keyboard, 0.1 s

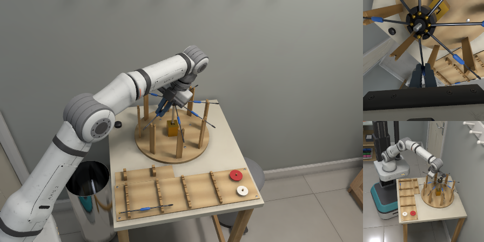R -26 698 780, -44 89 -10, 81 34 -49, 7. Camera 880, 4 69 73, 100 -6 0

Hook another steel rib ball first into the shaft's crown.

> f4 i1 x7
